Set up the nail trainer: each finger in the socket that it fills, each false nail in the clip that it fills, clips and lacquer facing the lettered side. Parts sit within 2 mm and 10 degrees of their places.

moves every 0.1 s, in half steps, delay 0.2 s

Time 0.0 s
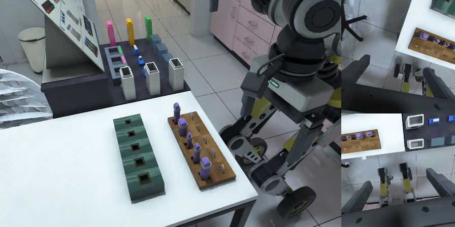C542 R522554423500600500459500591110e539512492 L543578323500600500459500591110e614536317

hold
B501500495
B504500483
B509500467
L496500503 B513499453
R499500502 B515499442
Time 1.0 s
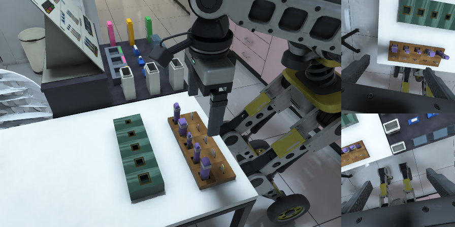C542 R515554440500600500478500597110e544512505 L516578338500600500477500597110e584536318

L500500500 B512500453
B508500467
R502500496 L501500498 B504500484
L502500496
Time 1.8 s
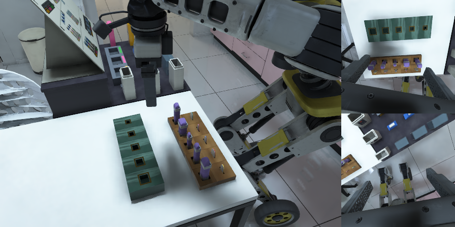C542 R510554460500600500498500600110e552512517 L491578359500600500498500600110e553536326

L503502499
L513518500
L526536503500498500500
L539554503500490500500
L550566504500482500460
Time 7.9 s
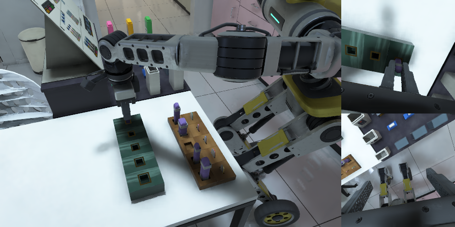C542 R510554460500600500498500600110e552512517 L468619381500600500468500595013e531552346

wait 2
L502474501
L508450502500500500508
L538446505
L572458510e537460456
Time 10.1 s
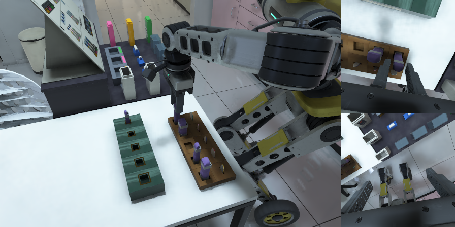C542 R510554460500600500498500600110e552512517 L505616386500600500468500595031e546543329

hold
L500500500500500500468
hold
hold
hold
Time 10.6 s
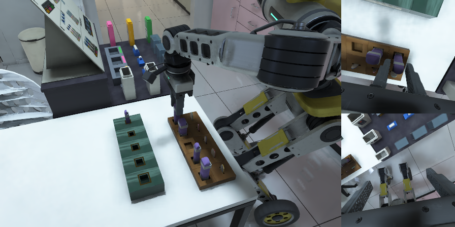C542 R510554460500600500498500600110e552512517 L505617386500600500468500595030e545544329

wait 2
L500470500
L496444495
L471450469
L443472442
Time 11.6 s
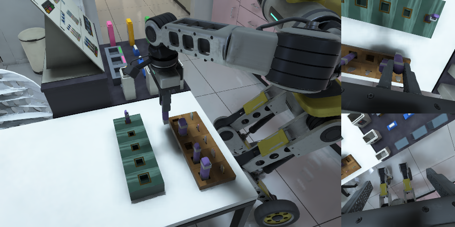C542 R510554460500600500498500600110e552512517 L494607375500600500468500595019e548543327

L441508436
L457514454
L477510476
L492504493
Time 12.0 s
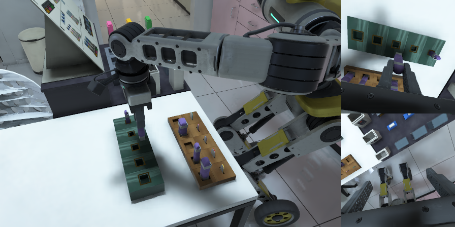C542 R510554460500600500498500600110e552512517 L480607359500600500468500595019e545545329

hold
hold
L499508502
L497514501
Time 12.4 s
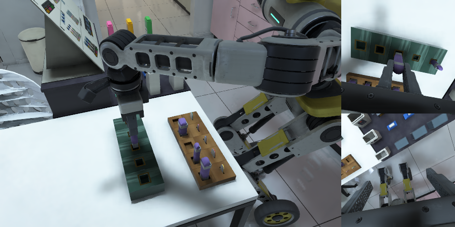C542 R510554460500600500498500600110e552512517 L477608356500600500468500595019e544547330

L498520499
L500522500
L500520500
L500514500
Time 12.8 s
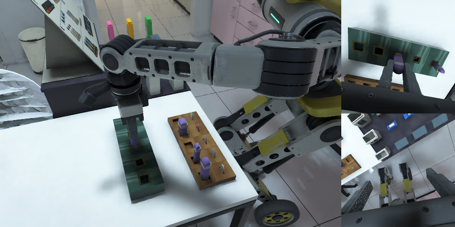C542 R510554460500600500498500600110e552512517 L476611356500600500468500595019e543548330

L500508500
hold
hold
L500500500500500500510
hold
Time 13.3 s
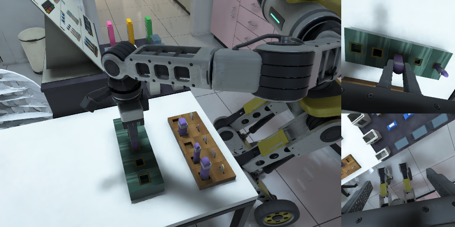C542 R510554460500600500498500600110e552512517 L476614356500600500468500595019e543549330

hold
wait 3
L502474501
L511450506500500500508
L540452522
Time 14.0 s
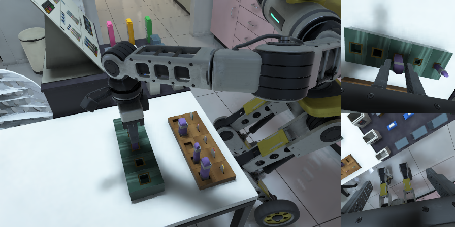C542 R510554460500600500498500600110e552512517 L476614356500600500468500595029e543549329

L570470538
L584490543e541482470
L589506546e537488474
L588520548e531498476
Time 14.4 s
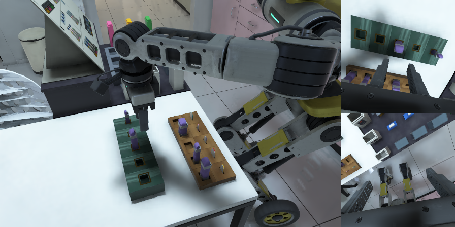C542 R510554460500600500498500600110e552512517 L485605361499600500468500595037e548545326

L583530545e521504482
L562538533
L540540522
L519526510
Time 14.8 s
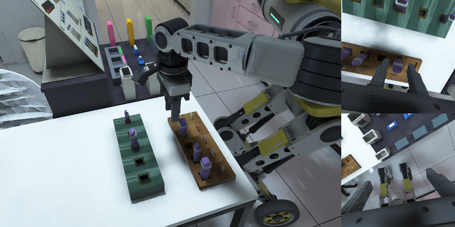C542 R510554460500600500498500600110e552512517 L504608371499600499468500595037e555544321

hold
hold
L500500500
L500504500
L500520500
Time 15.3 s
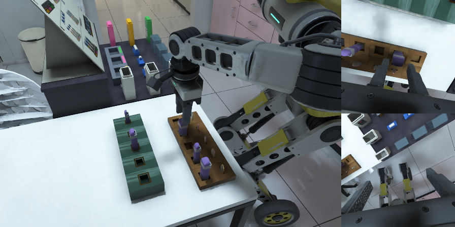C542 R510554460500600500498500600110e552512517 L509614374500600500468500595037e555545320

L500536500
L502536501
L502526501
L500514500
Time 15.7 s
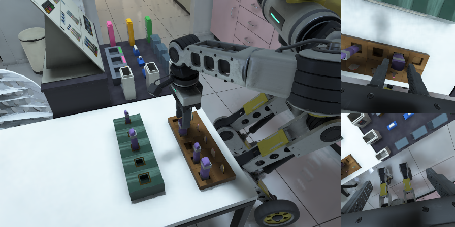C542 R510554460500600500498500600110e552512517 L509619374500600500468500595037e554547320

hold
hold
L500500500500500500462
hold
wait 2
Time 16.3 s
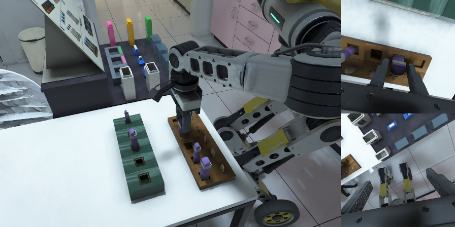C542 R510554460500600500498500600110e552512517 L509622374500600500468500595037e554548320

hold
hold
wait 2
L500472500
L497448494
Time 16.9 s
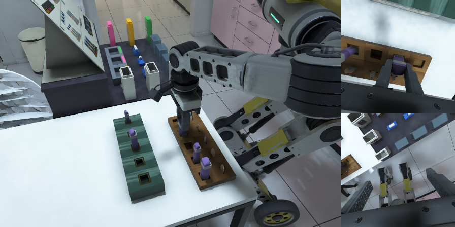C542 R510554460500600500498500600110e552512517 L509622374500600500468500595025e554548320

L480446466e521484491
L462458436e523492487
L455472419e518502487
L453486415
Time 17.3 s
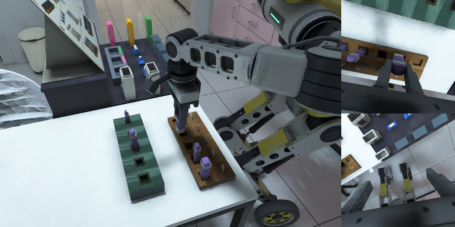C542 R510554460500600500498500600110e552512517 L506612369499600500468500595025e556546319

L451494414
L449500413
L449504413
L452510417
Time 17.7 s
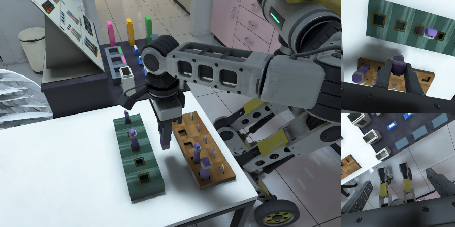C542 R510554460500600500498500600110e552512517 L495609350500600500468500595025e559548316

L461516433
L471518453
L484512475
L495504493
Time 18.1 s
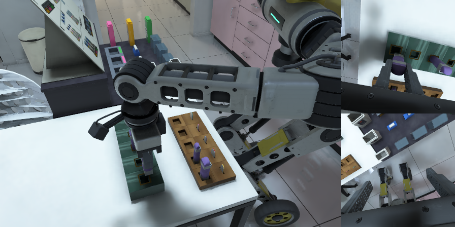C542 R510554460500600500498500600110e552512517 L487611335500600500468500595025e556550317

hold
hold
L499508502e499498502
L499516502e496500503
L499520502e496500503
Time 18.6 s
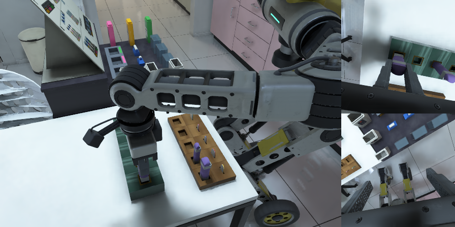C542 R510554460500600500498500600110e552512517 L485613331500600500468500595025e555551318

L502520501e498506499
L500518500e498506499
L500516500
hold
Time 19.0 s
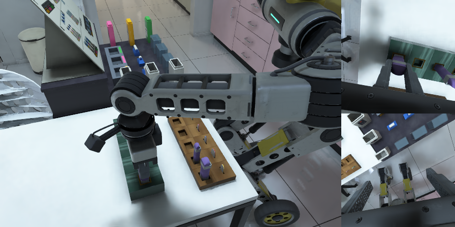C542 R510554460500600500498500600110e552512517 L484616332500600500468500595025e555552318

hold
L500502500500500500510
hold
L500500500
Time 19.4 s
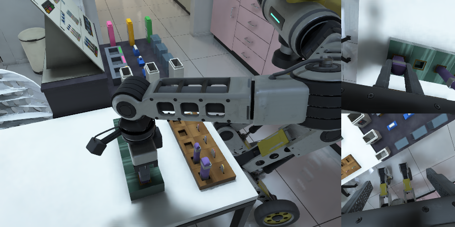C542 R510554460500600500498500600110e552512517 L485618332500600500468500595025e555552318

hold
hold
hold
L500472500
L506448501
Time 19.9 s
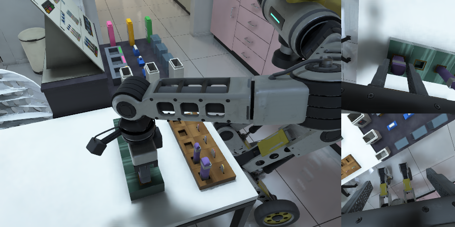C542 R510554460500600500498500600110e552512517 L485619332500600500468500595035e555552318

L536448506
L569464510
L590480510
L598492512
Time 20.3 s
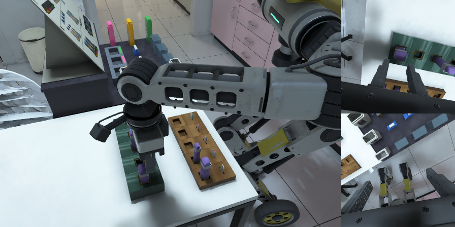C542 R510554460500600500498500600110e552512517 L490609333499600499468500595035e558550316

L599502515
L597508514
L578514511
L555520507
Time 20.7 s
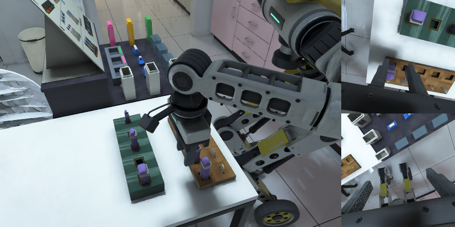C542 R510554460500600500498500600110e552512517 L511608335499600499468500595035e576555308

L529514505
L510506503501500498500
hold
hold
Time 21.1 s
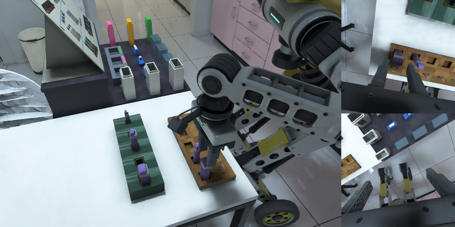C542 R510554460500600500498500600110e552512517 L521611337499600500468500595035e586561304

L501520498
L501538498
L500536500
L500526500
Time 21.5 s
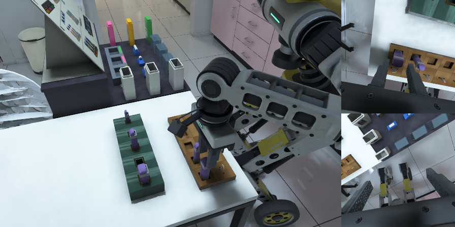C542 R510554460500600500498500600110e552512517 L521613337500600500468500595035e586562304

L500514500
hold
hold
L500500500500500500464
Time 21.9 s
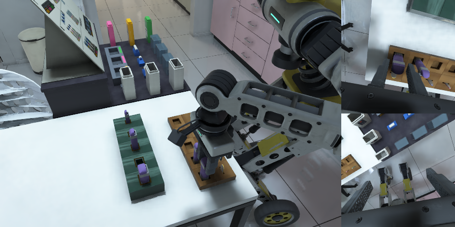C542 R510554460500600500498500600110e552512517 L521619337500600500468500595035e586563304

hold
hold
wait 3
L500470500
L493444501
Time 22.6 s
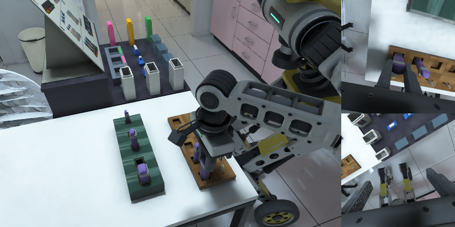C542 R510554460500600500498500600110e552512517 L521619337500600500468500595022e586563304

L458452507
L420472514
L399484518e408448535
L395490518e409456542
